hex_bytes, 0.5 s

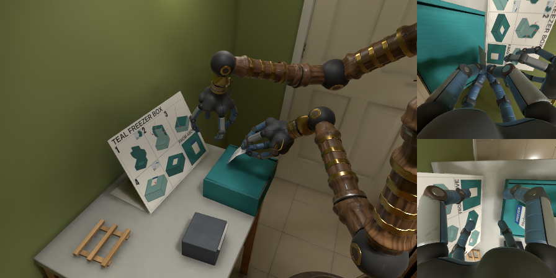R 42 650 986, -7 98 19, 32 20 -93, 100, tips 0 -60 179, 60 0 178, -1 59 179, -60 0 179. L 167 664 876, -71 64 31, -70 -55 -46, 3, tips 0 11 179, 11 -1 179, 0 -12 179, -12 -1 180. Base. Camera 1671, 2 59 81, 100 -4 0

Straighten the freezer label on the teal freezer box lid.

7F07CD78B8108027FD7DA80080080080080080080C7FF8008008008007418A093A8427B6840FFF7F37E77EF7DB8057E07F58217EE8187F67EE800800800
